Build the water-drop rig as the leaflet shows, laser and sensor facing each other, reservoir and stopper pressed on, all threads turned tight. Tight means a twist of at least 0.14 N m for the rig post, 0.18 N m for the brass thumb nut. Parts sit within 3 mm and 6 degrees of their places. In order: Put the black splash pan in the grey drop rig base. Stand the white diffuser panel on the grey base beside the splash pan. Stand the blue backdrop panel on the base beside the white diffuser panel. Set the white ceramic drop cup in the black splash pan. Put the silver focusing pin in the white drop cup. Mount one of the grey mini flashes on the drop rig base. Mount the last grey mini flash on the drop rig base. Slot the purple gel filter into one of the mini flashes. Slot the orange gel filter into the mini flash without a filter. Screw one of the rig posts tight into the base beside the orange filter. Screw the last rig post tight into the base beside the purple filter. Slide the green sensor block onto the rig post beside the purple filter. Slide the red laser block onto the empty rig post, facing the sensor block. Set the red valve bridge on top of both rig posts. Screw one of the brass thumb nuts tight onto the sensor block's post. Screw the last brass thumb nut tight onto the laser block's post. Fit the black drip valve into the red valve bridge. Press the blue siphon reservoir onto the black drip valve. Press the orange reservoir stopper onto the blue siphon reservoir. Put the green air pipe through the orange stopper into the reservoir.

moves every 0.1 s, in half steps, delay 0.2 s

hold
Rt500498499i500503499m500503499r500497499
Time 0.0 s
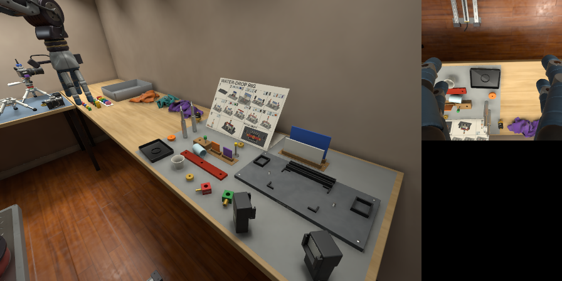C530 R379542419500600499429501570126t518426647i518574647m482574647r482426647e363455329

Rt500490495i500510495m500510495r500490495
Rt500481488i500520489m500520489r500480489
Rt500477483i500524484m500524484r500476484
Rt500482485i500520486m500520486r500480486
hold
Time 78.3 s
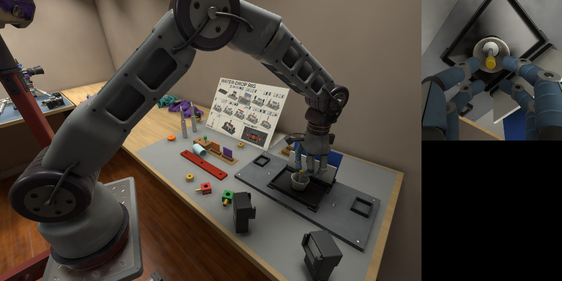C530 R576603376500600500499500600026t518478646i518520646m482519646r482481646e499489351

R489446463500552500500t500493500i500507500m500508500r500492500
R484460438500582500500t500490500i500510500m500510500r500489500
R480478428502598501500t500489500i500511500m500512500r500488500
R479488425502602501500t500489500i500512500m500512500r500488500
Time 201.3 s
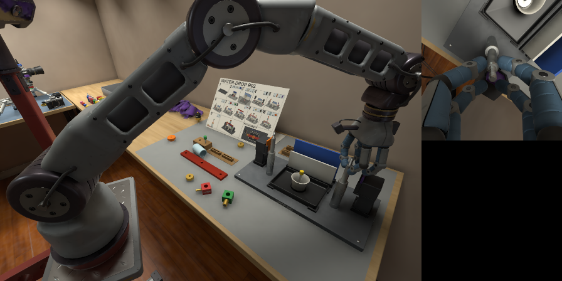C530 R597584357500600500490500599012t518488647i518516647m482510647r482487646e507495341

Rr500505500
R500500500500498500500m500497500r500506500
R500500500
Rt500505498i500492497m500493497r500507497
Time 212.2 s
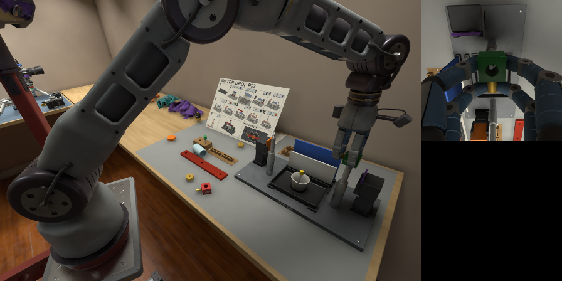C530 R590577359503600496430499429028t518479646i518522646m482513645r482488644e499487342

R500512500
R500510500t500524489i500466483m500476488r500523489
R500512500
R500512500
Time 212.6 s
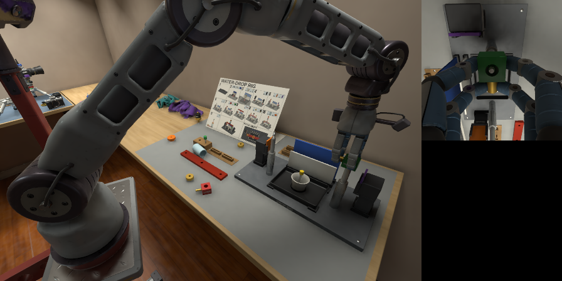C530 R590579359503600496431499428028t518479646i518522646m482513645r482488644e500488343

R500512500
R500510500
R500512500
R500512500
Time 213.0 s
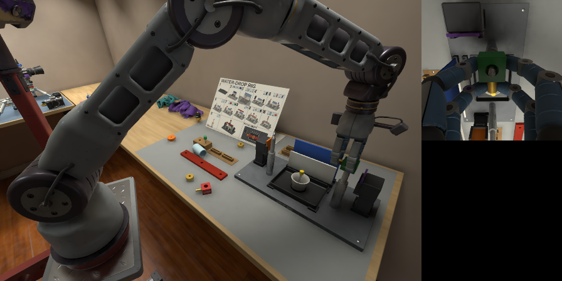C530 R590582359503600496431499428027t518479646i518522646m482513645r482488645e500488343

R500512500
R500512500
R500512500
R500512500
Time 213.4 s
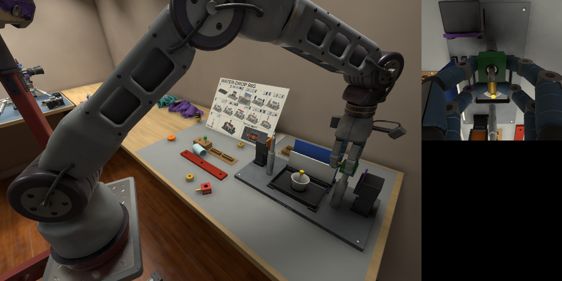C530 R590584359503600496431499428027t518479646i518522646m482513645r482487645e501489343

R500512500
R500512500
R500510500
R500510500
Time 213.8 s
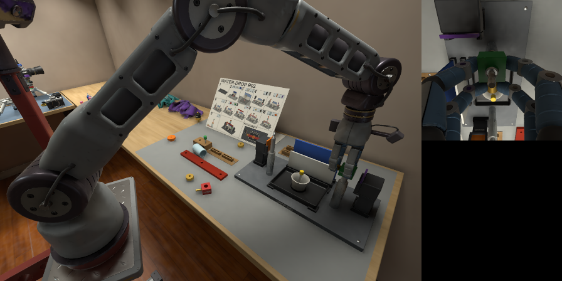C530 R590587359503600496431499428027t518479646i518522646m482513645r482488645e502490343

R500512500t500525489m500477489r500522490
R500512500
R500512500
R500512500
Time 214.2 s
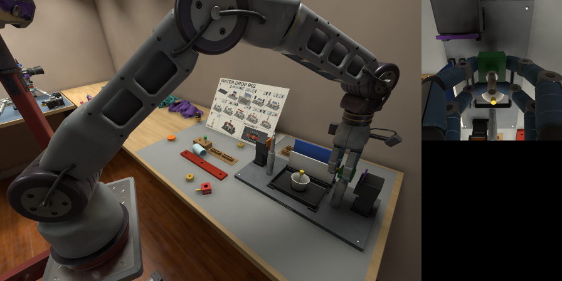C530 R590589359503600496431499428027t518479646i518522646m482513645r482488645e502491343

R500512500
R500512500
R500512500
R500508500
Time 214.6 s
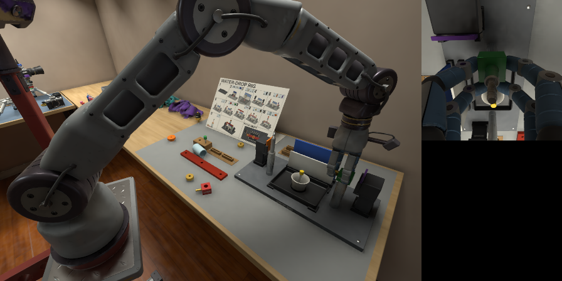C530 R590592359503600496431499428027t518479646i518522646m482513645r482488645e503491343

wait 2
Rt500518493i500475490m500483493r500516494
R500500500t500505498i500492498m500495498r500505498
Rt500499500i500500501m500501500r500499500
R500500500i500501500
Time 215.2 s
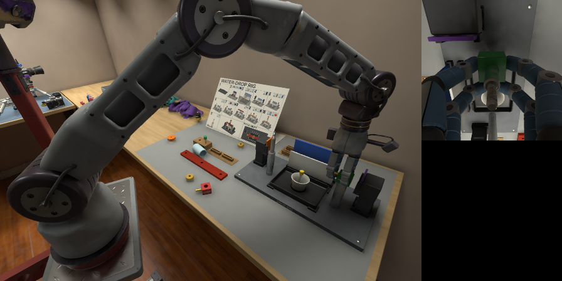C530 R590593359503600496431499428028t518479646i518523646m482513645r482487645e503492343

hold
Rt500499500i500500499m500500499r500499500
Rt500497500i500502500m500503500r500497500
Rt500493499i500507499m500511500r500489500
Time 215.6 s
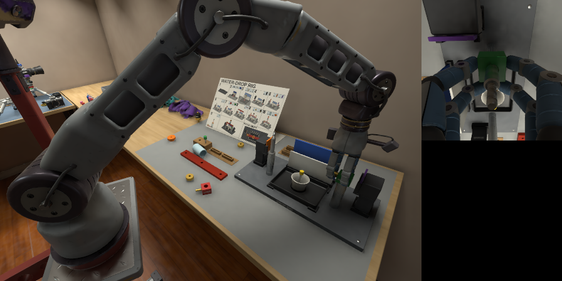C530 R590593359503600496431499428032t518477647i518525647m482515646r482485645e503492343

Rt500491500i500510500m500516501r500484501
Rt500494500i500507500m500513501r500487501
Rt500498500i500502500
R500494500t500501500i500498500
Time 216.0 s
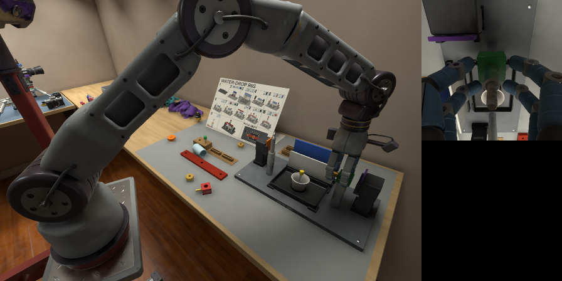C530 R590593359503600496431499428049t518468646i518533646m482528646r482472646e503492343

R500472500i500498500
R496446503
R482420509500496500500r500499500
R461412521499490502500
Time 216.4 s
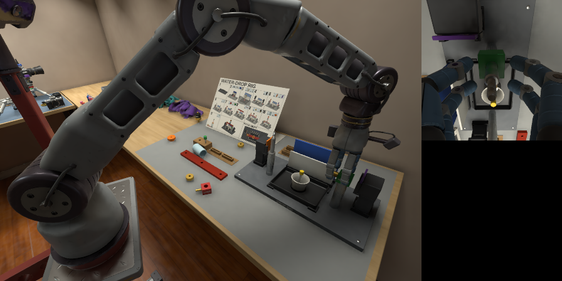C530 R590587359503600496431499428046t518469646i518531647m482531646r482470646e502490343

R428444538501482503500
R401488551501474503500
R386516557501470503500
R384526554501468503500
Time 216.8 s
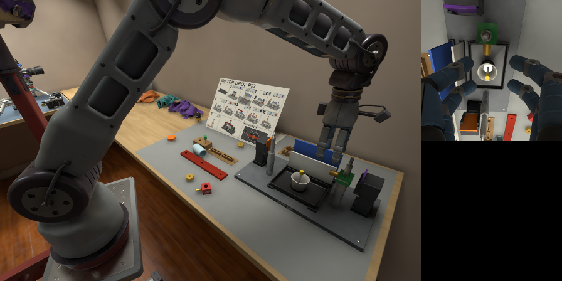C530 R576576366503600496440499420046t518469646i518531647m482531646r482469646e489478345

R382532548501468503500
R380532543501468503500
R379532536501468503500
R377532530501468503500
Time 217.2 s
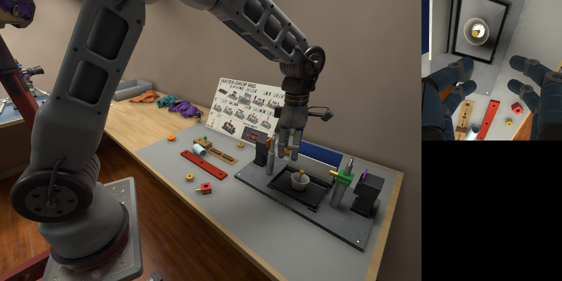C530 R551582377502600497460498408046t518469646i518531647m482531646r482469646e475469348

R377532523501466503500
R375534518501466503500
R374534511501466503500
R375534504503466504500
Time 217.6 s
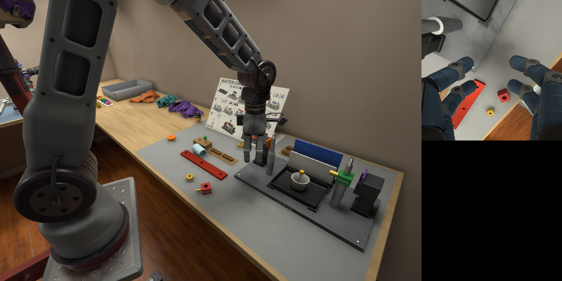C530 R525589382502600498484498401046t518469646i518531647m482531646r482469646e462462348

R377536496503466504500
R379542491501466503500
R394560489502470501500
R416578489502476501500
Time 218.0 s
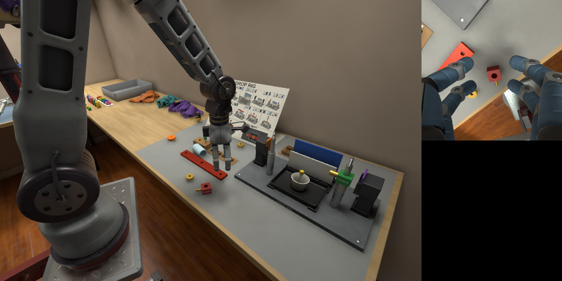C530 R499596382501600499509499400046t518469646i518531647m482531646r482469646e452458348

R450578493501486503500
R477562497499494502500
R494536499500498500500
R499514502
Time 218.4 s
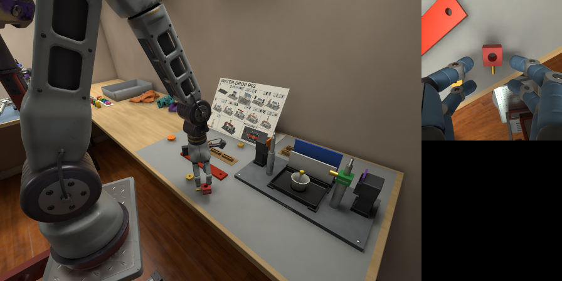C530 R486611380500600500521500402046t518469646i518531647m482531646r482469646e457462355

hold
hold
hold
R501516498
R501532498
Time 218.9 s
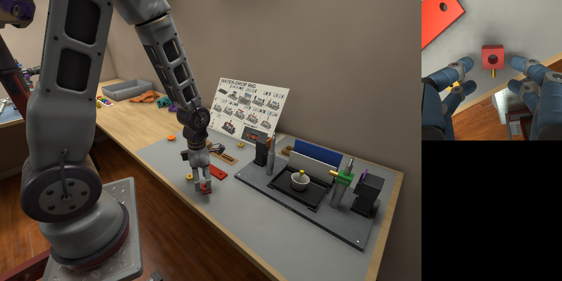C530 R486613380500600500521500402046t518469646i518531647m482531646r482469646e458463356

R501540498
R500536500500498500500t500501500i500498500m500499500r500501500
R500524500t500505500i500495500m500495500r500505500
R500512500t500508500i500492500m500492500r500508500
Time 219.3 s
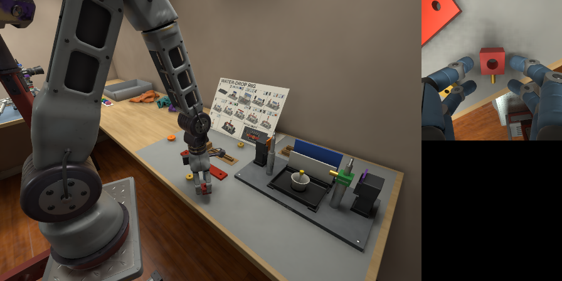C530 R486619380500600500521500402046t518469646i518531647m482531646r482469646e464467361

Rt500511500i500489500m500489500r500511500
Rt500511500i500488500m500488500r500511500
Rt500503499i500494499m500495499r500505499
Rt500511495i500482493m500486494r500514494
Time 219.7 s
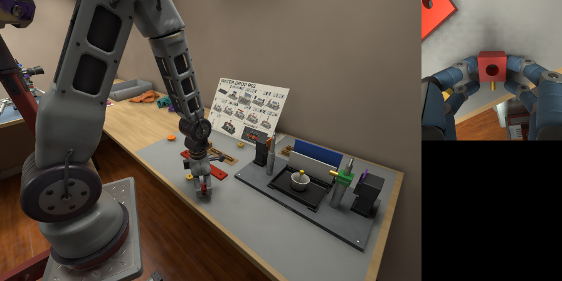C530 R486622380500600500522500402031t518477647i518524647m482522647r482478646e465468362

Rt500519491i500470486m500477488r500523489
Rt500522490i500469485m500476488r500524488
Rt500525490i500467485m500482492r500518492
Rm500485493r500515493
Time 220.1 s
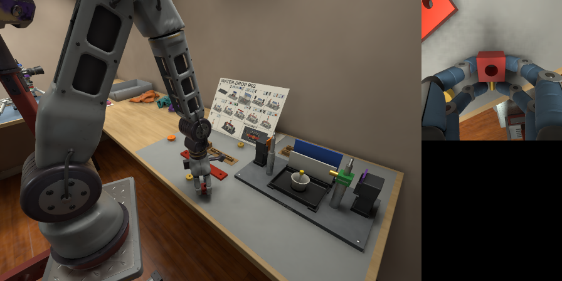C530 R486622380500600500522500402028t518478646i518522646m482507641r482493641e465468362

hold
R500502500i500467484
R500496500
R500472500
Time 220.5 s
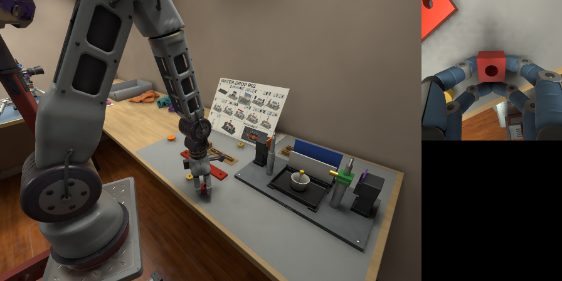C530 R486622380500600500522500402028t519478646i518522646m482507642r482493642e465468362

R506440501500494500500
R535416506500468500500
R569406514498438499500
R593408520496416498500
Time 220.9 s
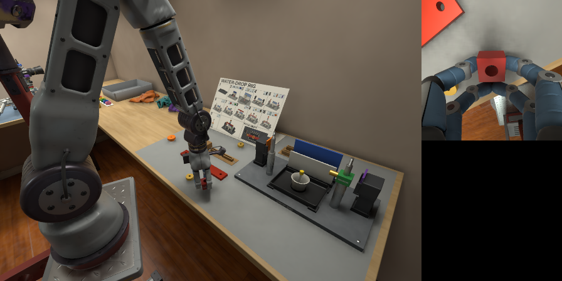C530 R489611380500600500531500405028t519478646i518522646m482507642r482493642e458462355

R603414522496406498500
R607418522496402498500
R606420522496402500500
R605420523496402500500
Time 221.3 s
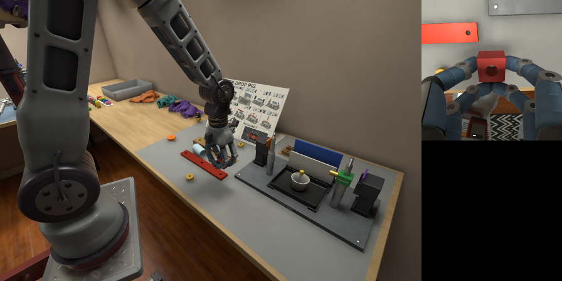C530 R510592385501600499582498443028t519478646i518522646m482507642r482493642e456460349

R606420524496402500500
R607418522496400498500
R606420524496400500500
R606422524494400499500
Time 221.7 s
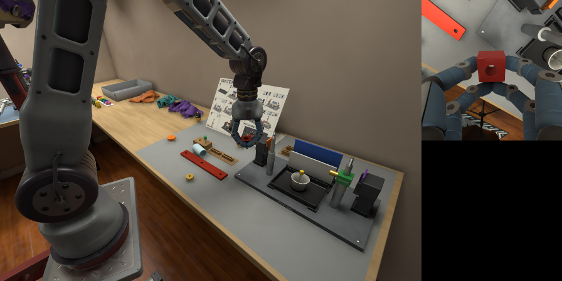C530 R532575390502600497599498511028t519478646i518522646m482507642r482493642e462462350

R603438522494404499500
R571492515496434500500
R537546507498468499500
R512564504500488500500
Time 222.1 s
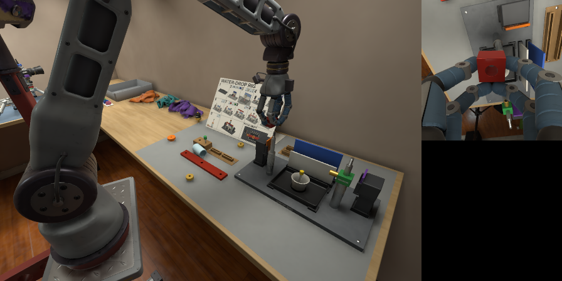C530 R552564394503600496574500567028t519478646i518522646m482507642r482493642e472469354

R502550501
R499530502
R498512499
hold
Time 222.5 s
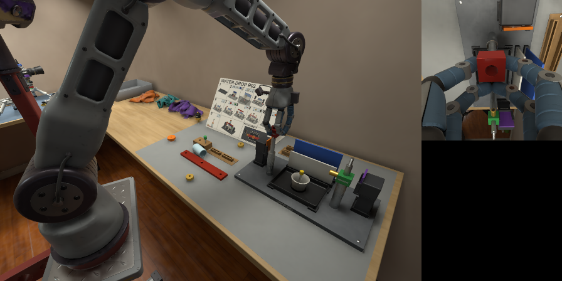C530 R554575394503600496570501571028t519478646i518522646m482507642r482493642e476472356

hold
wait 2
R501504503
R503508504
R503510504
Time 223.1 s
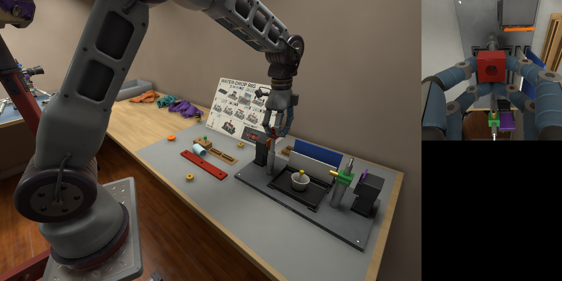C530 R554575394503600496570500571028t519478646i518522646m482507642r482493642e477472356

R502510501
R500512500r500516491
R498512499
R500512500
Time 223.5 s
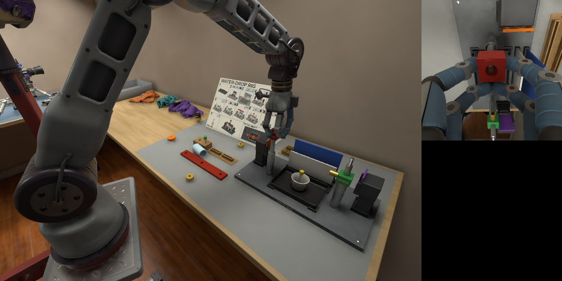C530 R554577395503600496570501571028t519478646i518522646m482507642r482493642e478473356

R500512500
R500512500
R500510500
R500512500
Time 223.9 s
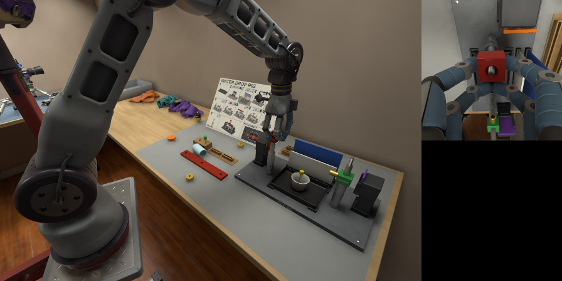C530 R554580395503600496570500571028t519478646i518522646m482507642r482493642e478473357

R500512500
R500512500
R500510500
R500512500
